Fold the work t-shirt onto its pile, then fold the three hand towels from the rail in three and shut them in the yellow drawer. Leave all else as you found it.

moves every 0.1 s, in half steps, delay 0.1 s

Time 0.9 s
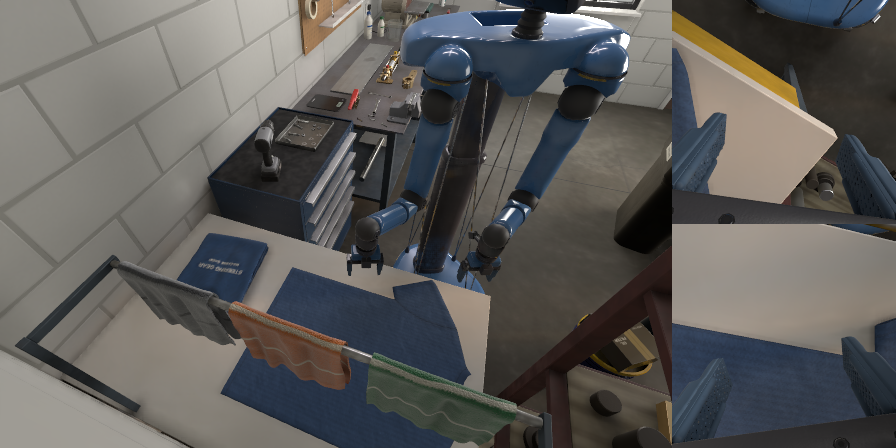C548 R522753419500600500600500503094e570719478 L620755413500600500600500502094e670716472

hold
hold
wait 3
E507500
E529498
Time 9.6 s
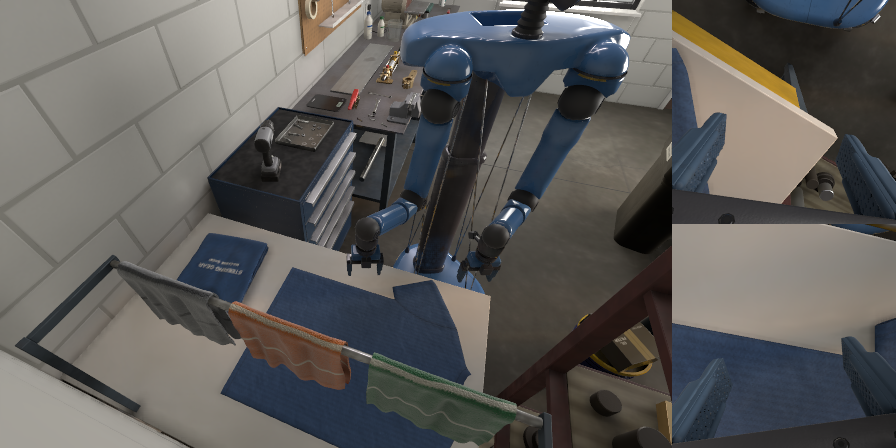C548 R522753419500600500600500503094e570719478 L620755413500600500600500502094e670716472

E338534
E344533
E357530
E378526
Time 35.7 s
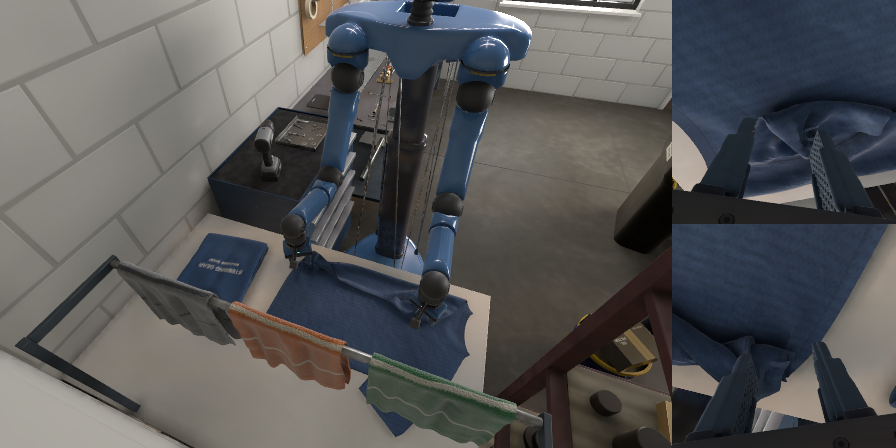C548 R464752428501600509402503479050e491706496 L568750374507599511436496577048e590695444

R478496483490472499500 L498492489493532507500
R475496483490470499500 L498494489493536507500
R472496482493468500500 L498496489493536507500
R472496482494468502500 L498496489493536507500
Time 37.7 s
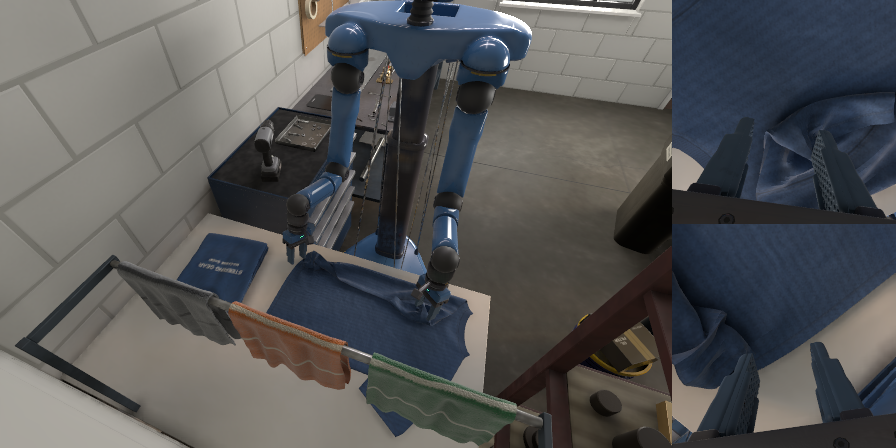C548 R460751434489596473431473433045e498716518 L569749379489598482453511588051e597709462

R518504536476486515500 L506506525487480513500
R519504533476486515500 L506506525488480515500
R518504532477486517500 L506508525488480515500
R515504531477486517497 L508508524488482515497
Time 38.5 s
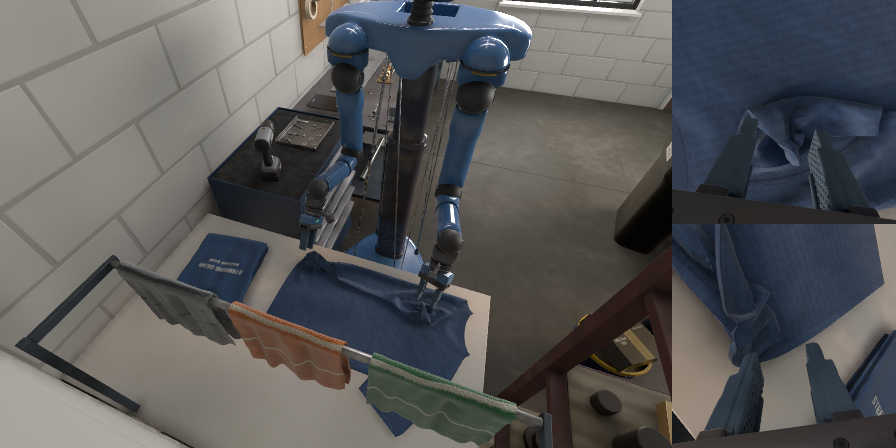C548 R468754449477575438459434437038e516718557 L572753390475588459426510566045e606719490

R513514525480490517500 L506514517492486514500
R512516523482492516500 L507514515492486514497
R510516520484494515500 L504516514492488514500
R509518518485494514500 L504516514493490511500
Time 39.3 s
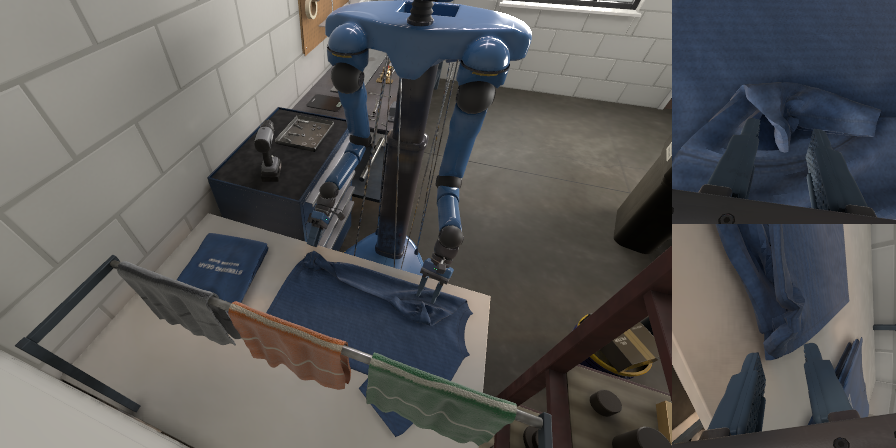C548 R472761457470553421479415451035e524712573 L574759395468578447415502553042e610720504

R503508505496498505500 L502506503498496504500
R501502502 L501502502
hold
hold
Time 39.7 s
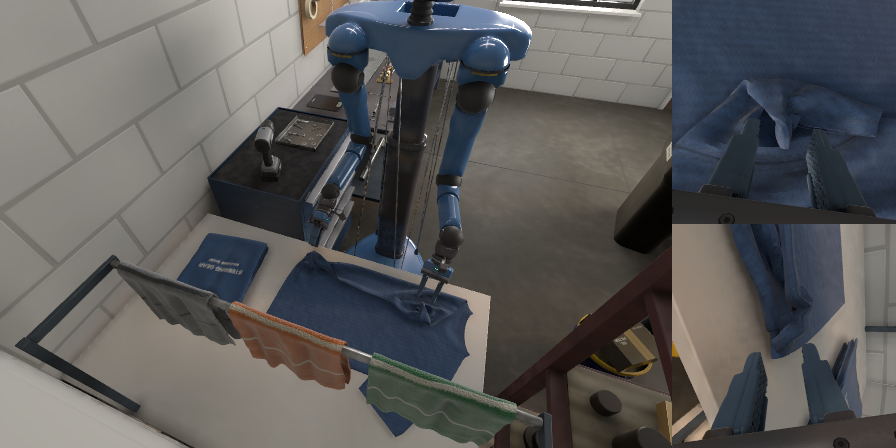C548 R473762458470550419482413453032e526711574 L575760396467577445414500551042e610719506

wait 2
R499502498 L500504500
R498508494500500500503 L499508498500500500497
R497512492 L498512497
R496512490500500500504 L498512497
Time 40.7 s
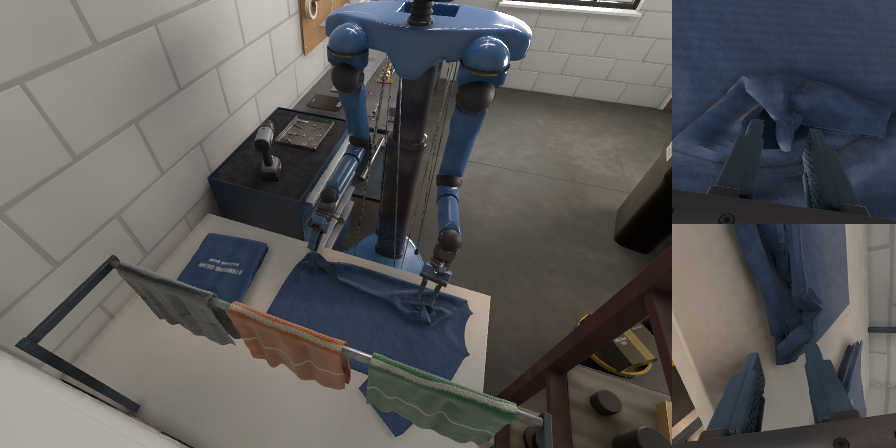C548 R472766454470550419482413453036e523713570 L574765395467577445414500551036e610720505

R494504483 L498510497
R493502481 L497508495
R493500481 L497506495
R492500484 L498506497
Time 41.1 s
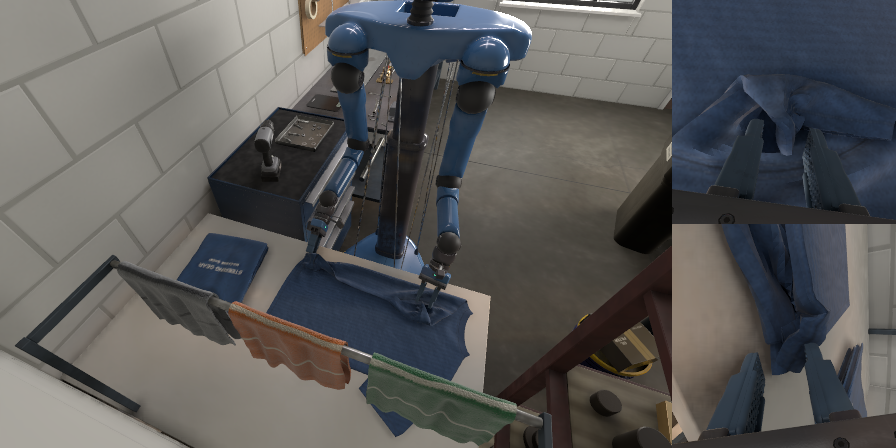C548 R470766451470550419482413453036e522715568 L574766394467577445414500551036e610720504

R494500487 L499504498
R495500489 L499502498
hold
hold
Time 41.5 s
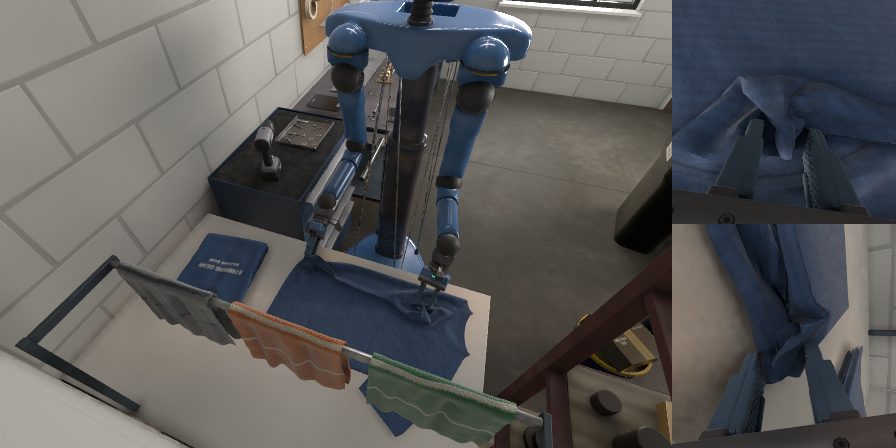C548 R469767448470550419482413453036e520716565 L573768393467577445414500551036e610720504

R500500500500500500482 L500500500500500500482
hold
hold
hold
hold
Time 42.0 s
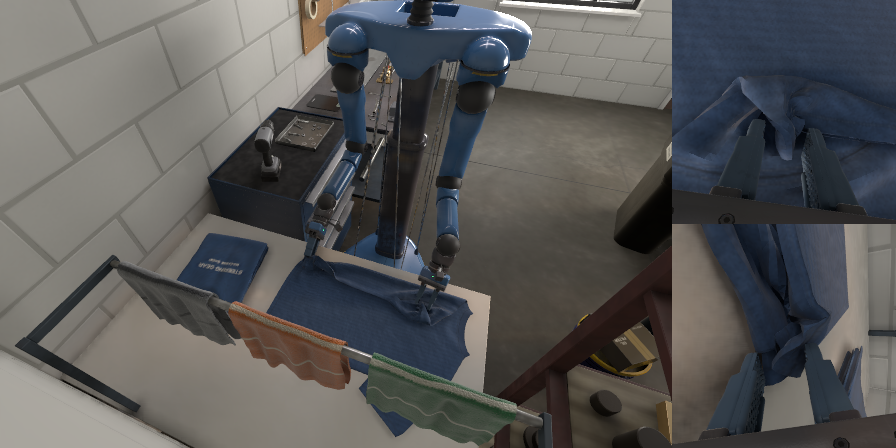C548 R469767447470550419482413453032e520716565 L573768393467577445414500551019e610720504

L500498500
hold
hold
R500498500500500500491 L500500500500500500491
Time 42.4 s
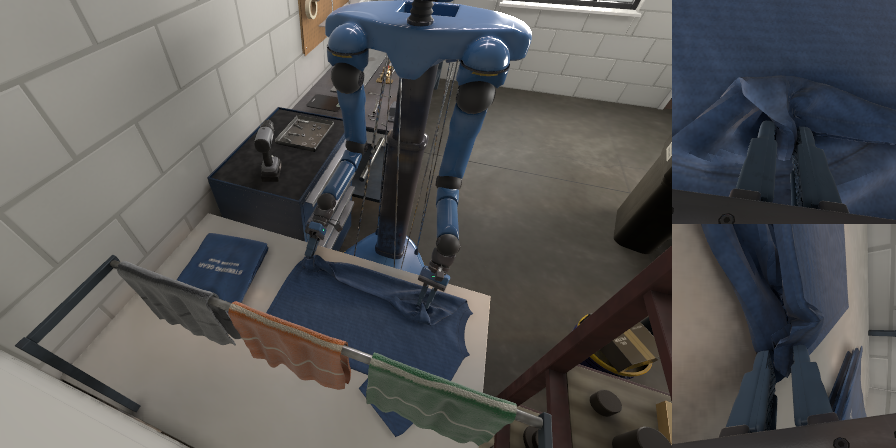C548 R469767447470550419482413453018e520716565 L573767393467577445414500551018e610720504

R500498500500500500491 L500500500500500500491
R500500500500500500495 L500500500500500500491
hold
hold
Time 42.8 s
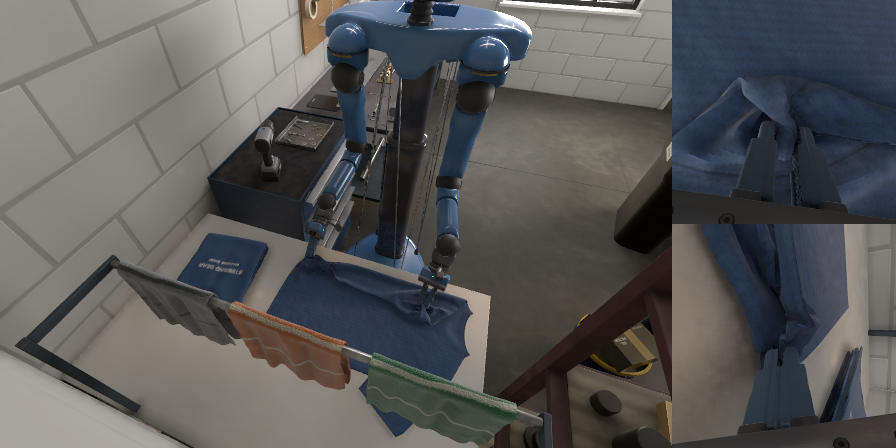C548 R469767447470550419482413453002e520716565 L573768393467577445414500551011e610720504

L500500500500500500495
hold
hold
hold
hold
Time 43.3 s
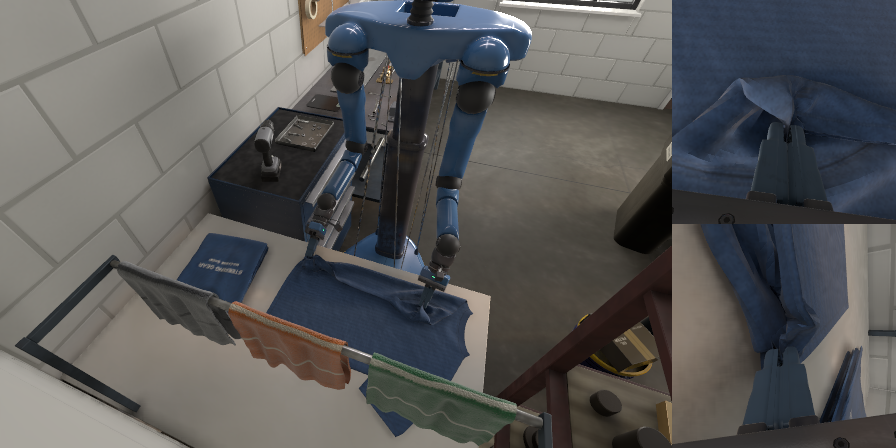C548 R469767447470550419482413453002e520716565 L573768393467577445414500551003e610720503

hold
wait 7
R499494506502500499500 L500494500
R500488512503500498500 L503488501503500498500
R500484514506500498500 L503484501505500497500
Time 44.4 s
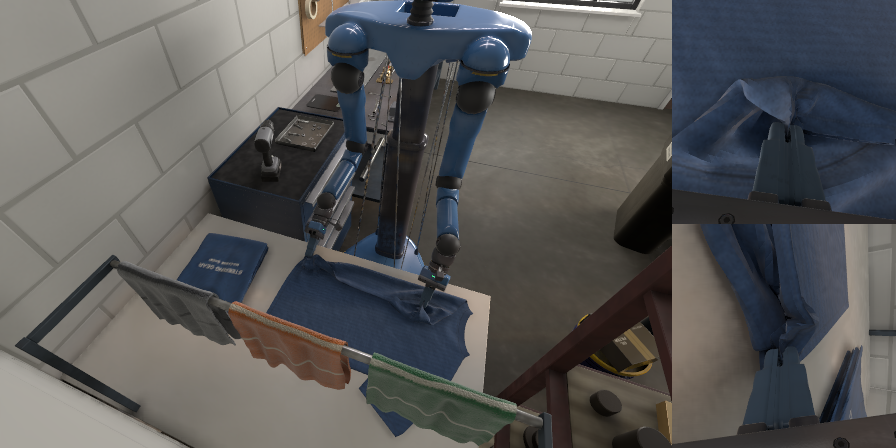C548 R469766448470551419482414452002e520716565 L573767393467577445414500551003e610720504

R499480517508500497500 L503482501507500496500
R498478520510500496500 L501480502508500495500
R498478523510500496500 L501480502510500494500
R497480525511500495500 L501480502510500494500
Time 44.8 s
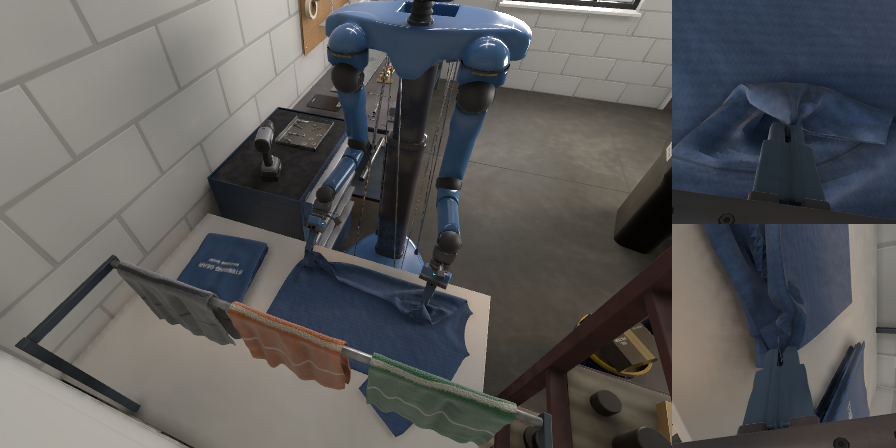C548 R469761452471557423480418447002e522715567 L574763393470581450414500551003e609720501

R498480527511500495500 L503478501512500493500
R498480527514500496500 L504478502514500491500
R498482527516500495500 L504478502515500493500
R499484529516502495500 L504478502515500493500
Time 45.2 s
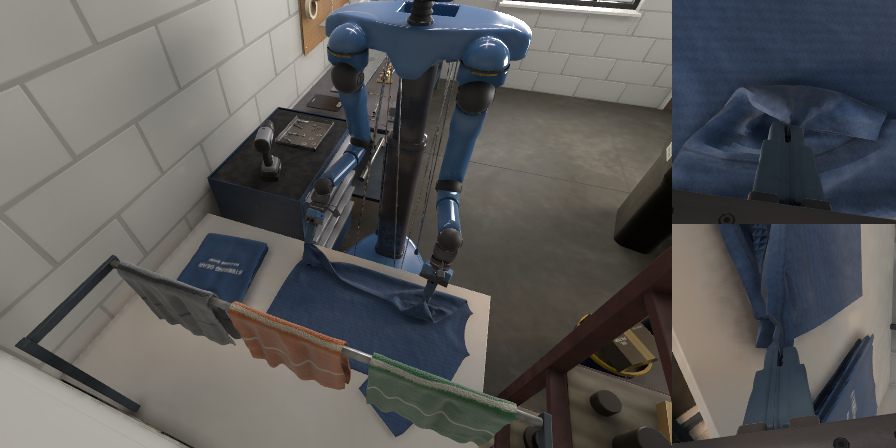C548 R468757459474566430477425438002e526714568 L574758394476588459414500551003e608719495

R500486531516500495500 L503478501514500491500
R499488532516500495500 L502480499514502491500
R498490530516500492500 L501480497515500490500
R498490527516500492500 L501482497515500490500
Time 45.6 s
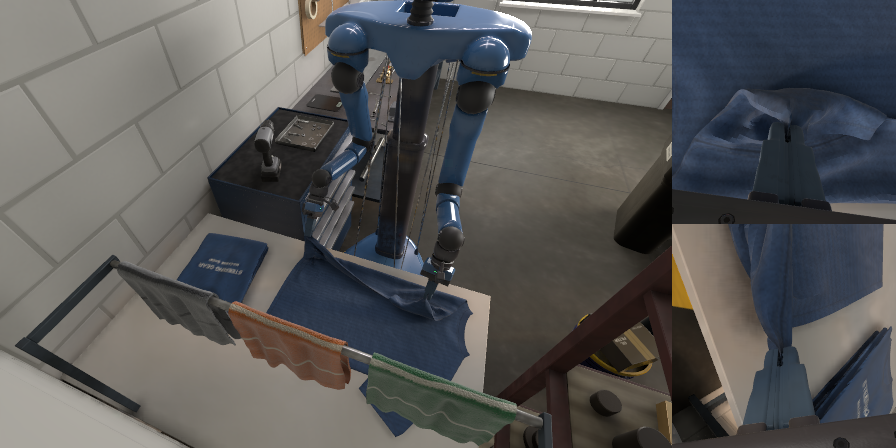C548 R468754466477575438473434430002e527713568 L575753394481593469414500551003e605718487

R500492526516500495500 L500484496514500491500
R502494525514500496500 L500486496512500493500
R501494523513500494500 L501488497512500493500
R498496520511500495500 L501488497510500494500
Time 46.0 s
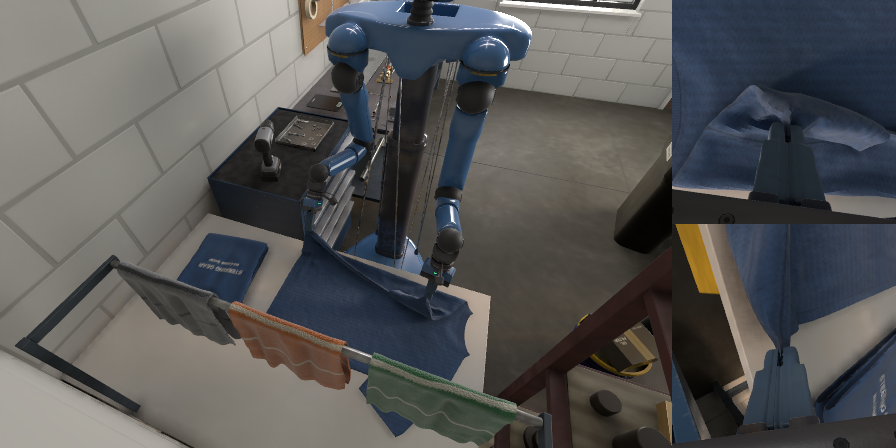C548 R468752471480582446471443423002e528714566 L575750393487597478414500551003e603716480

R500498514510500496500 L501490497508500495500
R500500507
R499500503
hold
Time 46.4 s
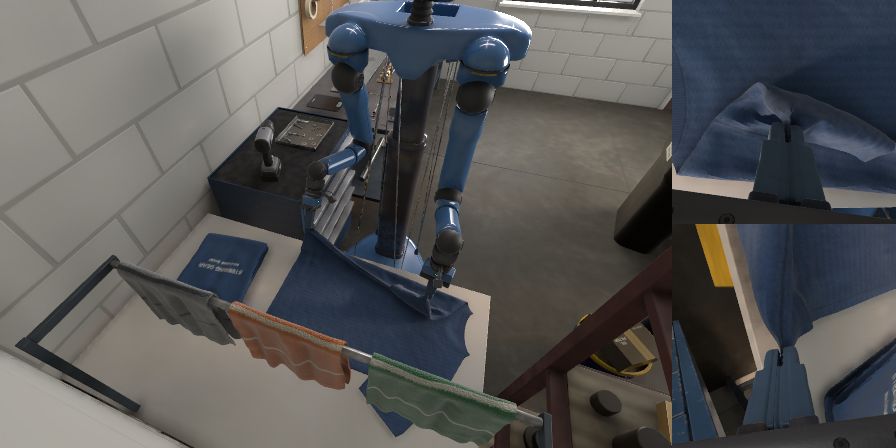C548 R468752473482585450470447421002e528714565 L575749393490598482414500551003e602715477

hold
hold
hold
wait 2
B502500500
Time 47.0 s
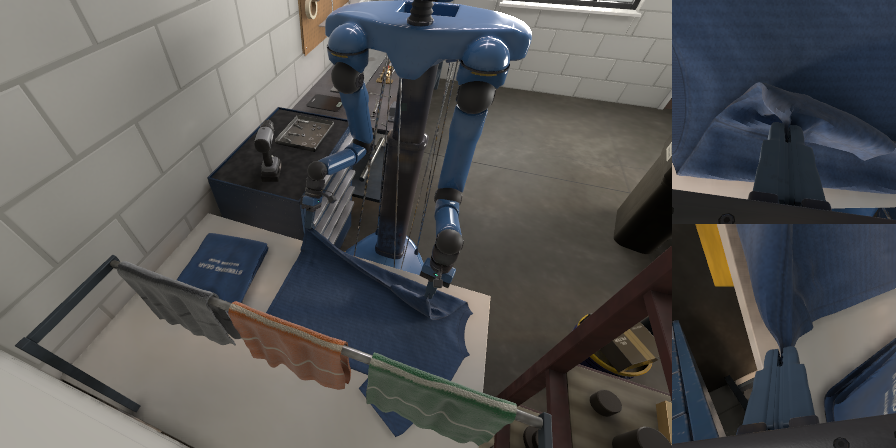C548 R468752473482585450470447421002e528714565 L575749393489598481414500551003e602716477

B508500500
B517501500
B526502500
B531502501
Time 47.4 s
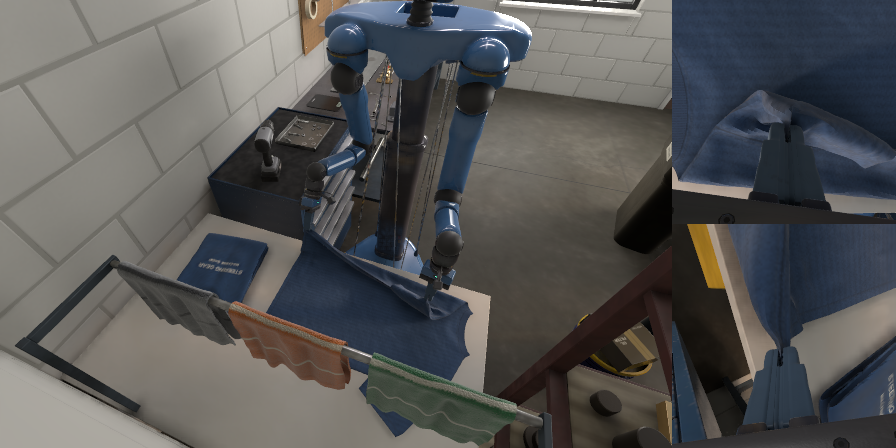C548 R466752468481584449470446421002e526714559 L573748387489598481414501551003e600716470

B533501501
B532501500
B529502500
B523502500
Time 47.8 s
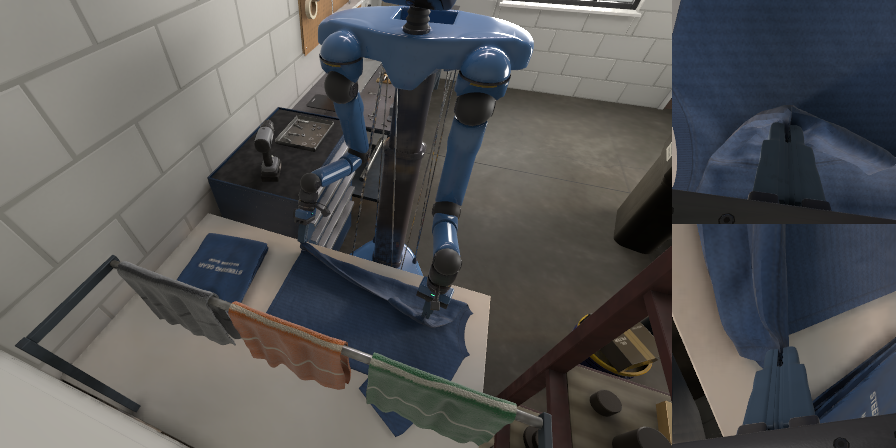C548 R462753454482585450470447421002e522714548 L569749374490598482414500551003e597716460

B515501501
hold
hold
hold
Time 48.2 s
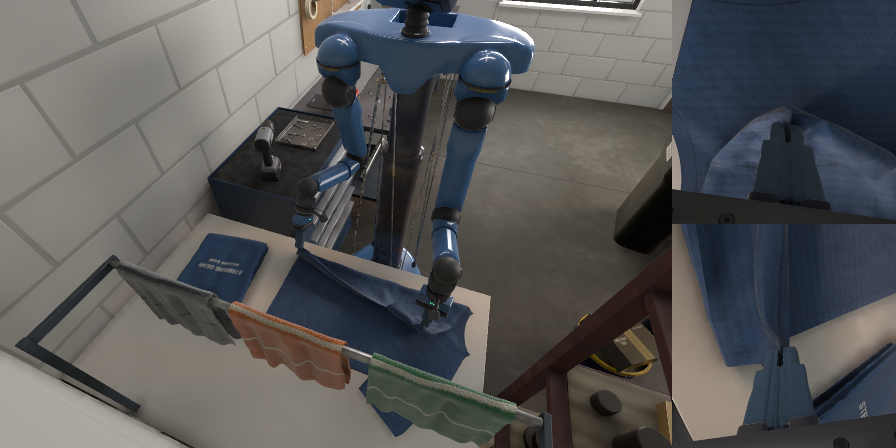C548 R461753449482585450470447421002e520714541 L568749368490598482414500551003e595715453

hold
hold
hold
B500500500
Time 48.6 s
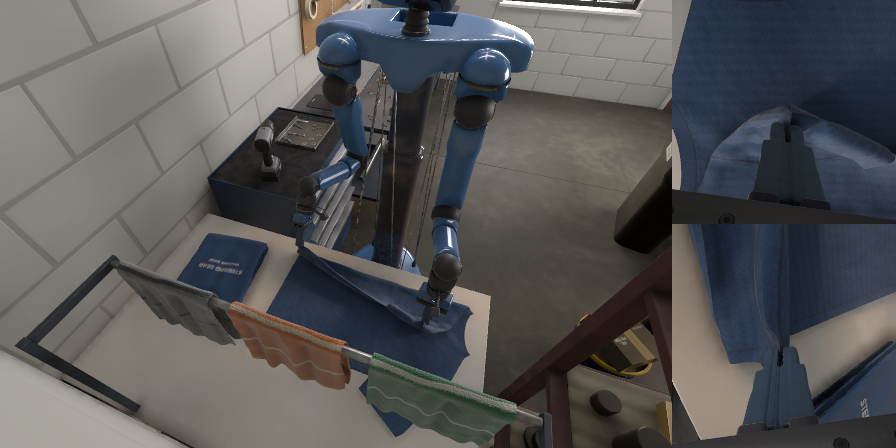C548 R461752450482585450470447421002e520714542 L568749369490598481414500551003e595716454

R499500498502500499500 L499500498502500499500
R498502497508500497500 L499502498503500498500
R496506493514500496500 L497504495507500496500
R493508485516502495500 L494508490511500495500
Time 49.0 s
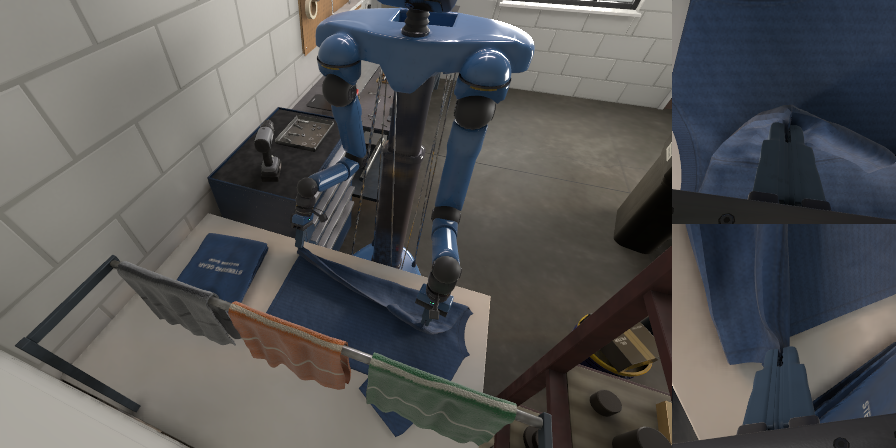C548 R460753449483587454469451418002e517716539 L568749369491598484414500551003e594715451

R490510480519500493500 L492514486513500494500
R490512480521500492500 L493516485512500493500
R490512480522500491500 L494514487512500493500
R491512482522500491500 L495514489512500493500
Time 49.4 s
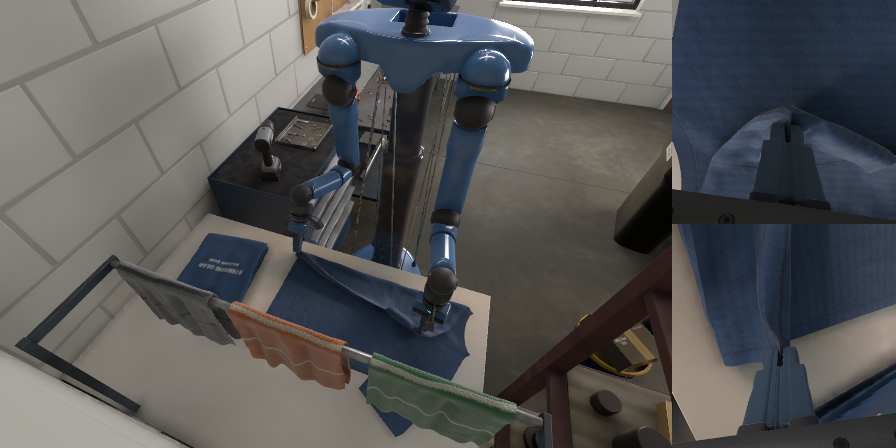C548 R459755445487593466467464413002e511718531 L566752366496600493414500551003e592712446

R489514483525500491500 L495516489514500492500
R490516485525500491500 L495518489514500492500
R490516485525500491500 L495518489514500492500
R493516485525500491500 L495520489514500492500
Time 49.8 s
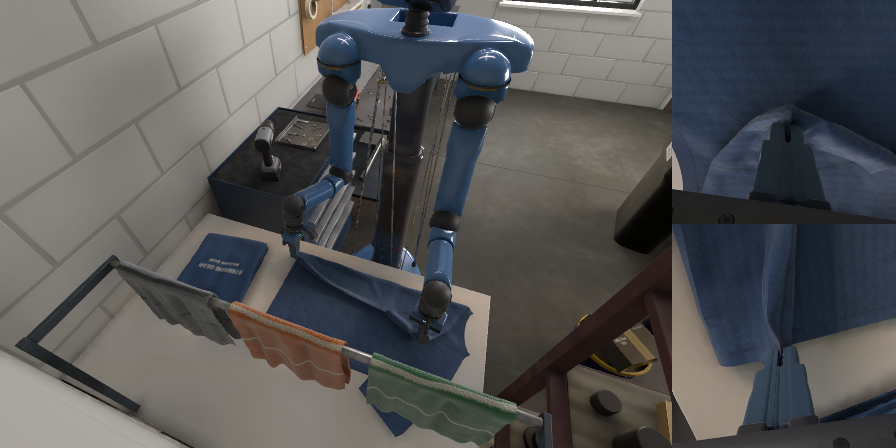C548 R456759441495599487465486407002e500720515 L565757363503600505414500551003e588707436

R494516487524500490500 L496520493512500493500
R494518490522500491500 L497518495512500493500
R495518492521500492500 L497518495512500493500
R496516493519500493500 L499518494510500494500
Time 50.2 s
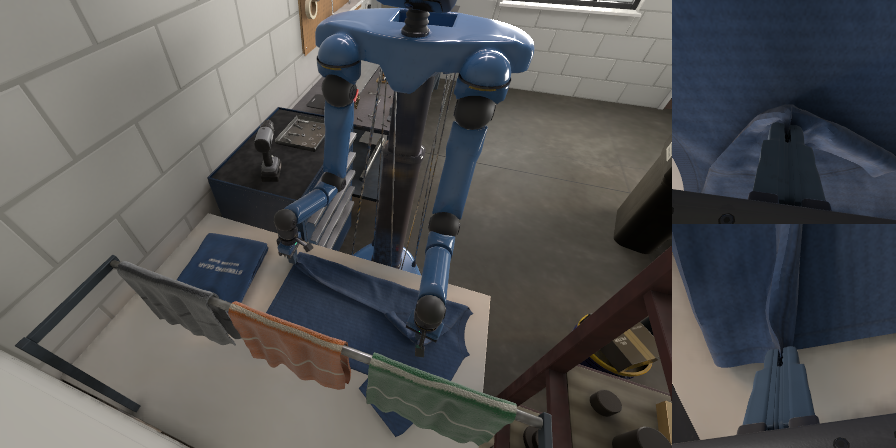C548 R455763438502600504465505407002e493718504 L564761362509599515414500551003e585702429

R496516493519500493500 L500518496510500494500
R497516495517500494500 L499516498508500495500
R498514497514500496500 L499514498507500496500
R498512497511500495500 L502512499507500496500
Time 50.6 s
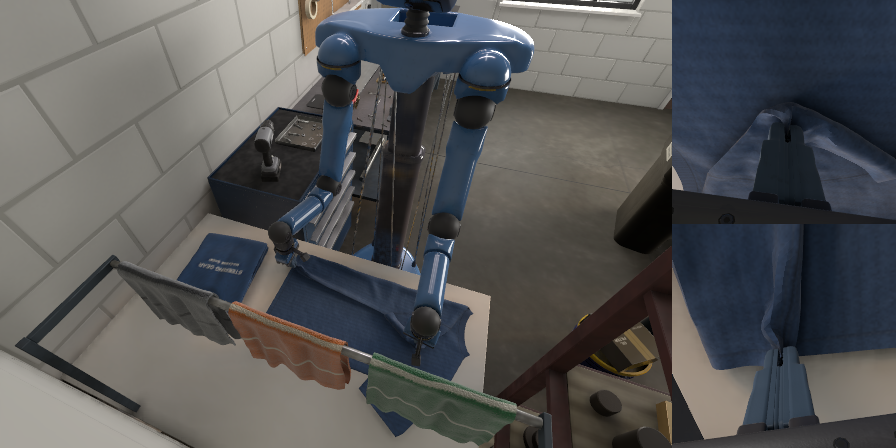C548 R454767437506598516465518408002e490717498 L564765361512597521414500551003e583698424

R499508498510500496500 L501508502505500497500
L500504500
hold
hold
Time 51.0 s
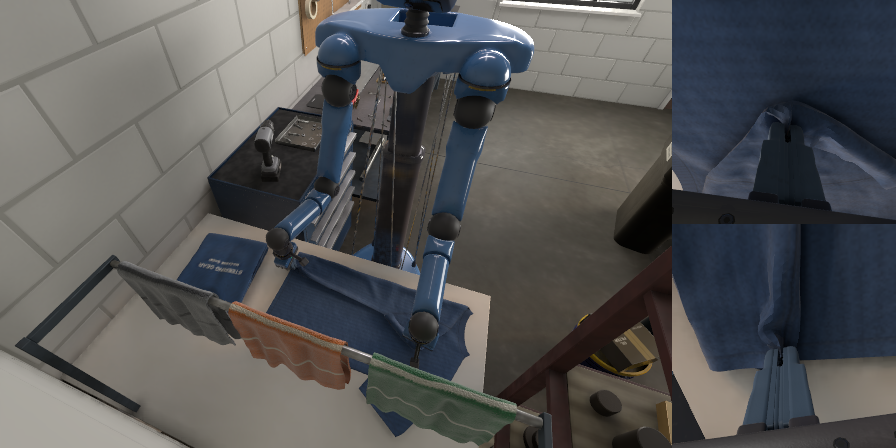C548 R454768437508597522465523409002e488715494 L564767361514596524414500551003e582695421

hold
hold
hold
R501498502496500500500 L501490502497500502500
R501494502491500501500 L502480503492502505500
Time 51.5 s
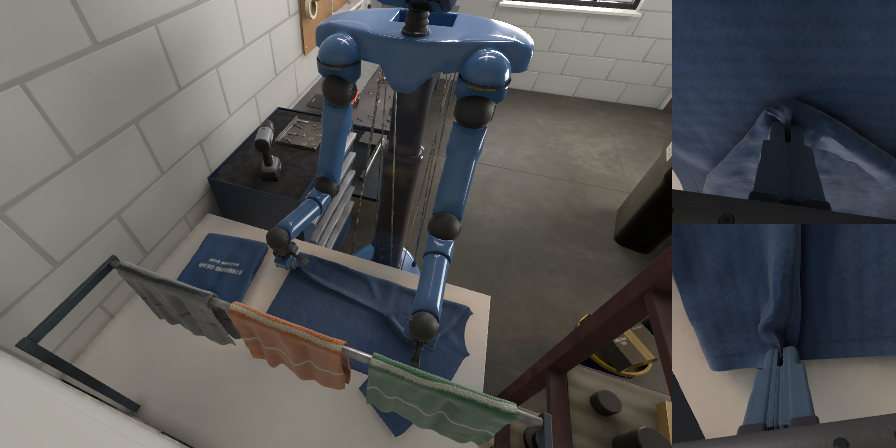C548 R454768437508597522465523409002e488716494 L564767361514596524414500551003e582695421

R502490503490500504500 L503474508488502507500
R502486503490500504500 L504468510488500507500
R502486503489500505500 L505464511486500508500
R501486502487500506500 L506462513483500511500
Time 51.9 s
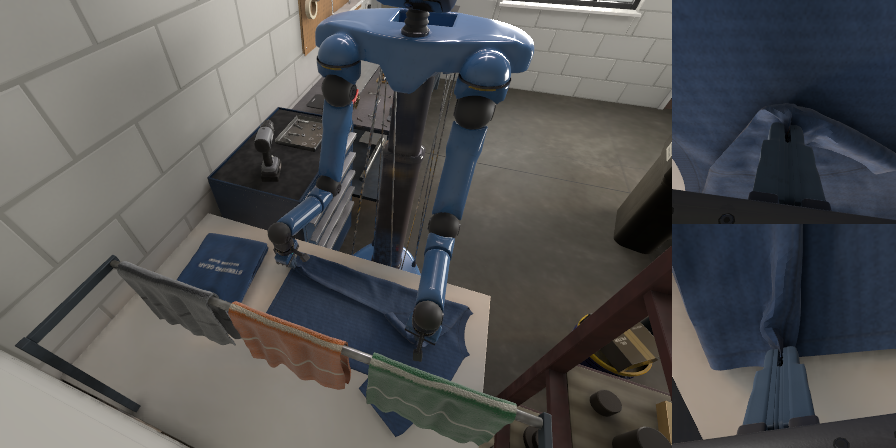C548 R454766437506599515465516408002e490717498 L565761362509598516414500551003e585702428

R499484503487500506500 L506460517481500512500
R501484506486500504500 L507456519481500512500
R501484506484500505500 L508454521481500512500
R503484505484500505500 L508452524480500513500
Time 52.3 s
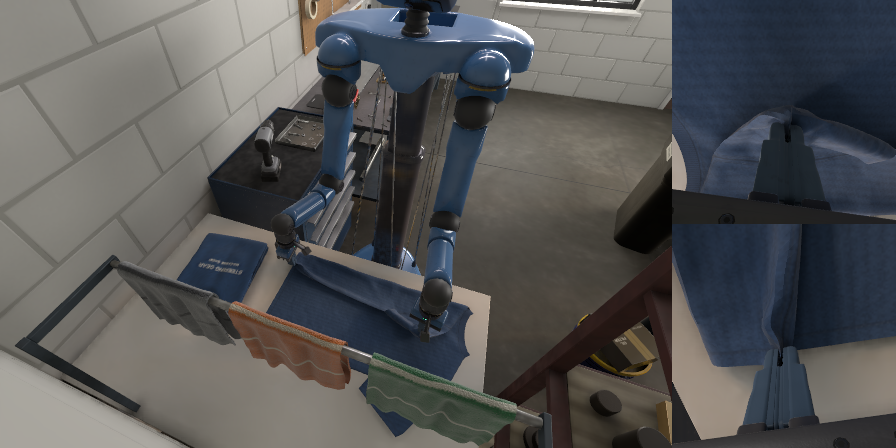C548 R454762438502600503465503407002e494718505 L566751366500600500414500551003e590711442

R503484505484500505500 L510452527478500514500
R500482504485500507500 L513454528477500512500
R500484504485500507500 L512456530479500511500
R501484506484500505500 L513456532480500513500
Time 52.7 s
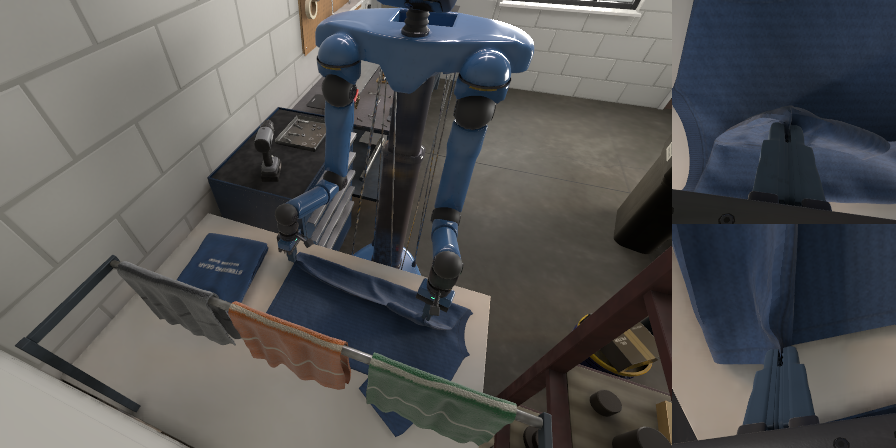C548 R455759439497600491465491407002e497719511 L568740372490598483414500551003e595716454

R501484506484500505500 L512456535480500513500
R501486506487500506500 L513458536480500513500
R501488506487500506500 L514462538480500513500
R501488506489500505500 L514464538481500512500
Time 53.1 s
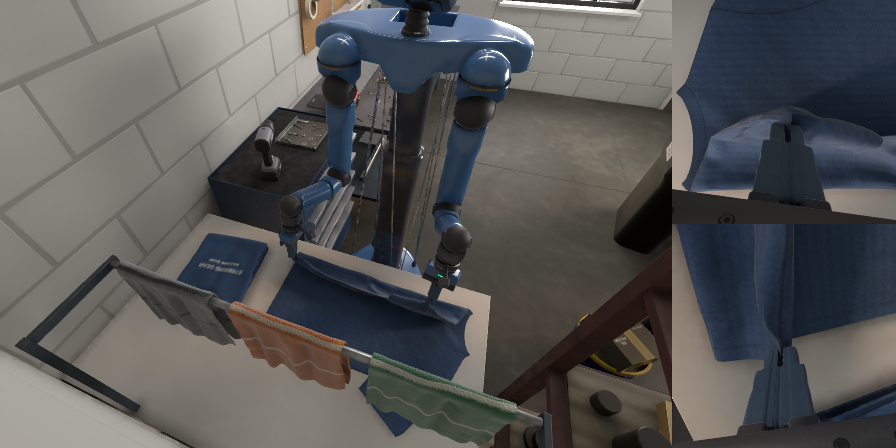C548 R455756440493598481465479408002e501720517 L571731380480592467414500551003e599719467

R501488506490500504500 L512468535485500510500
R502490503490500504500 L512472530486500508500
R502494503490500504500 L511476526488500507500
R501494502492500503500 L509482522490500506500
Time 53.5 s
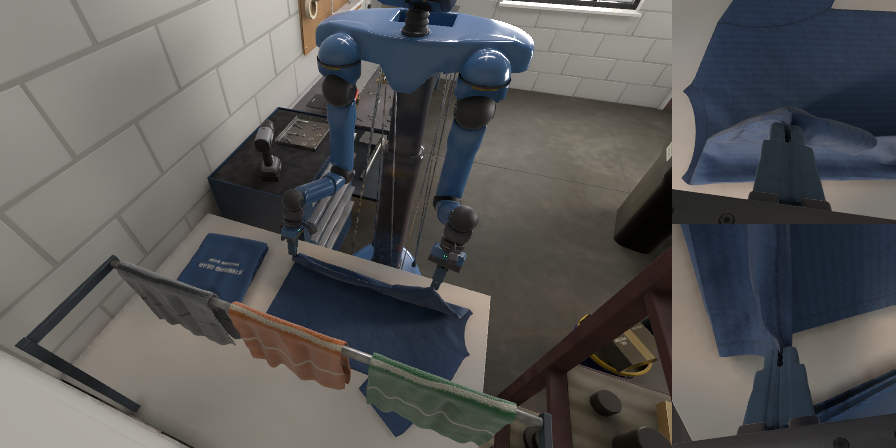C548 R455753441490596474466472410002e503719521 L574724387474587458414500551003e601719475

L506490513
hold
hold
hold
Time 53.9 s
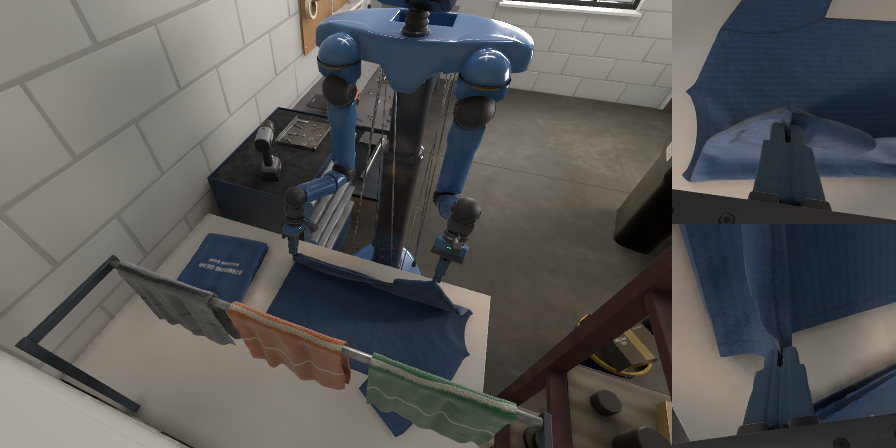C548 R456753442489595471466469411002e505719522 L575722390472584454414499551003e602720481

hold
hold
B493500500
B480500500
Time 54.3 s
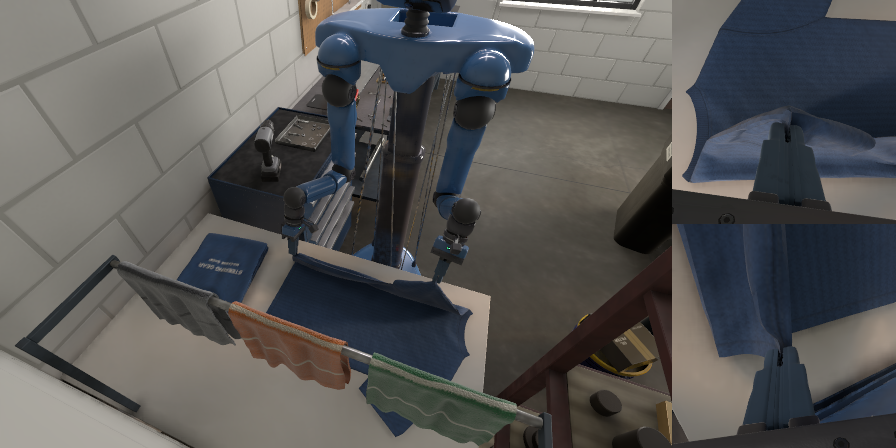C548 R455753442490595471466469411002e505719522 L575722390472584454414499551003e602720480

B464500500
B452500499
R504492514 L505490516496500500500 B446500499
B448500499
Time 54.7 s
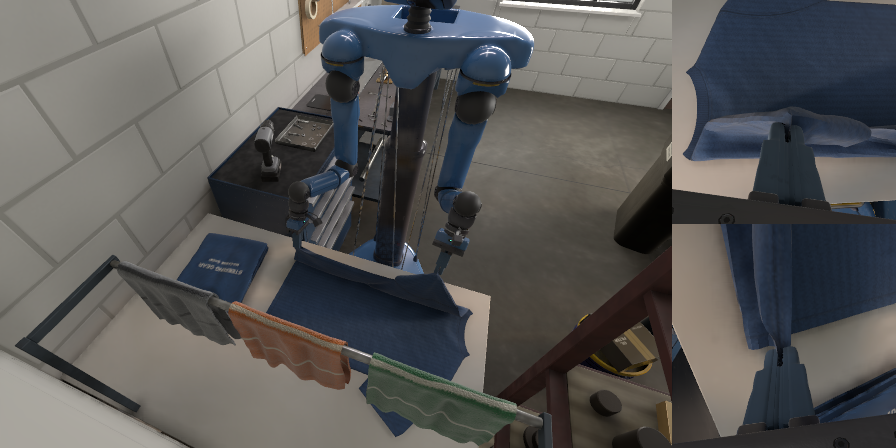C548 R460753453490595471466470411002e509719535 L579723401472585455414499551003e607720493

B456500500
B468500500
B484500500
hold
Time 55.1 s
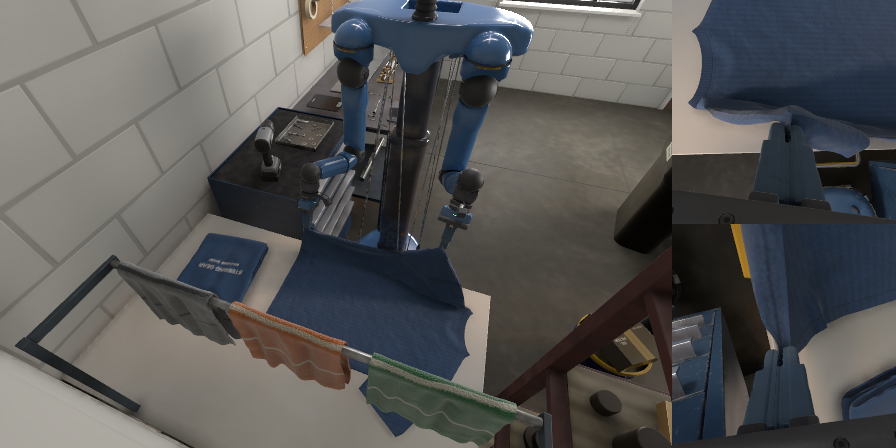C548 R468752475489595470466468411002e517719554 L587721423472583453414500551003e614720513

hold
hold
hold
hold
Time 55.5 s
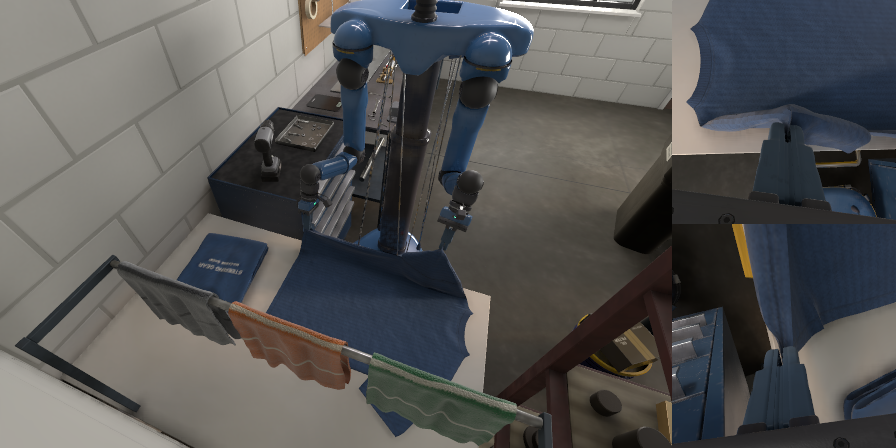C548 R467753473490595471466469411002e517719555 L587722421472584454414500552003e614720513

hold
hold
hold
hold
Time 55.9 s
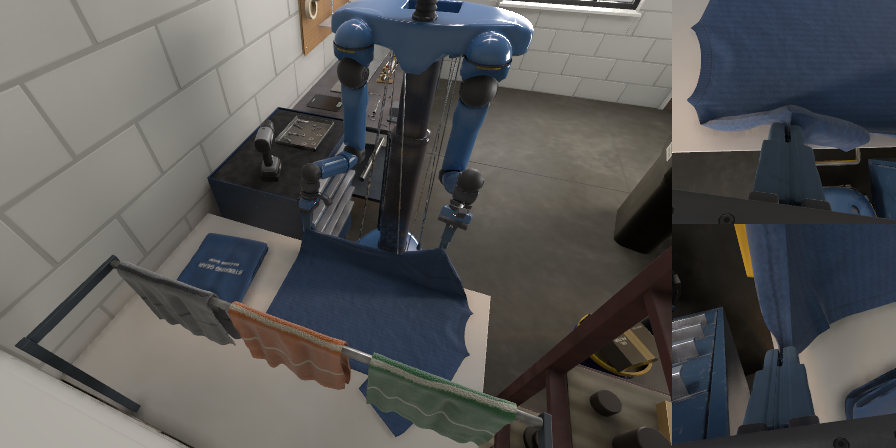C548 R468753475489595471466469411002e517719555 L587722423472584453414500552003e615720513

hold
hold
hold
hold
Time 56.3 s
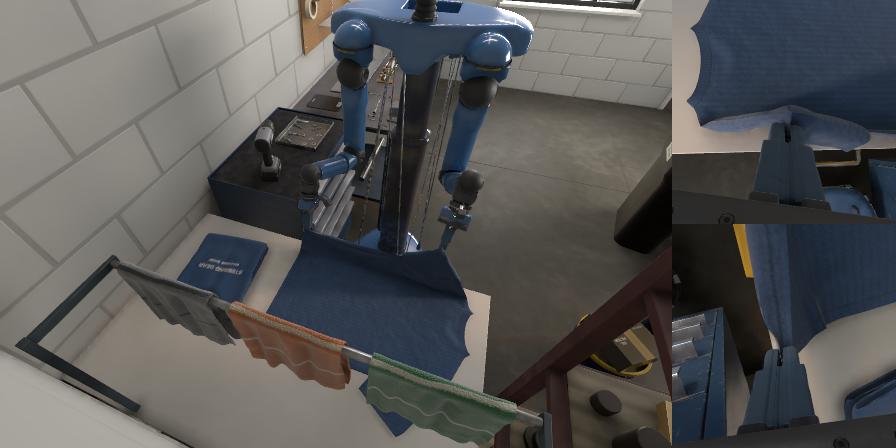C548 R467753474489595471466469411002e517719555 L587722422472584453414500552003e615720513

hold
hold
hold
hold
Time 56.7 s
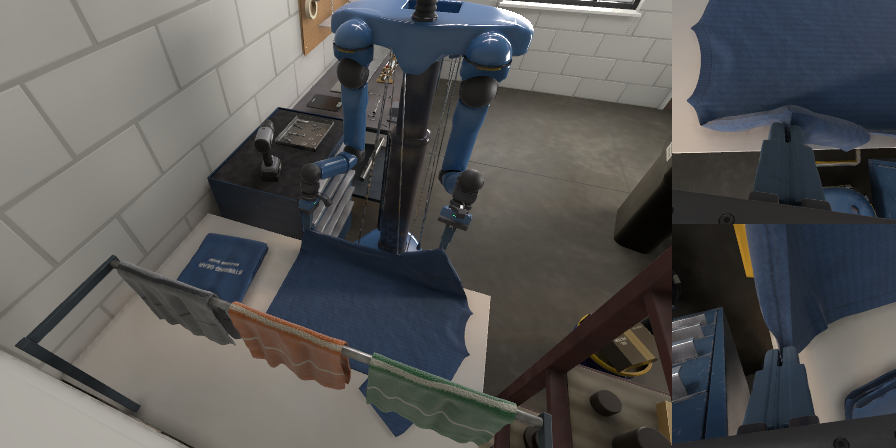C548 R467753474489595471466469411002e517719555 L587722422472584453414500552003e615720513

hold
R499500498502500499500 L499502498502500499500
R498500494504500500500 L498506494503498498500
R496500490504500500500 L496510490505498497500
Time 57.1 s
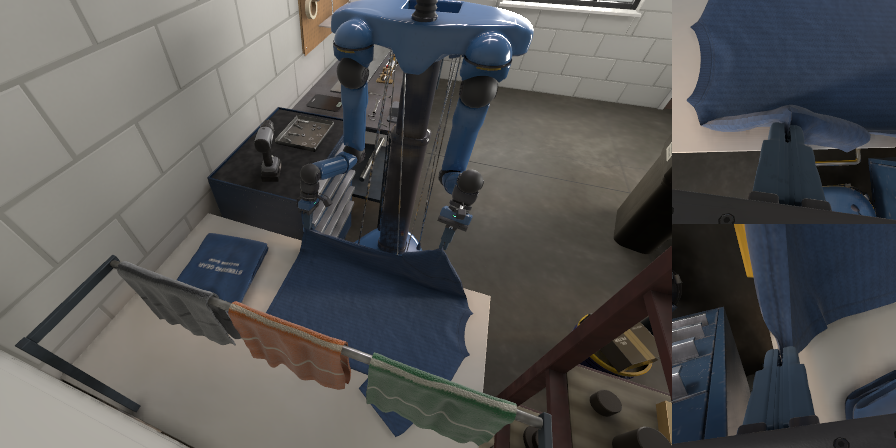C548 R467753474490595472466470411002e517719554 L587722422472584454414500551003e614720513

R497502488506500498500 L495512489505500497500
R496502486508500497500 L496516486505500497500
R495500484508500497500 L495516484507500496500
R495502484508500497500 L493518481508500495500
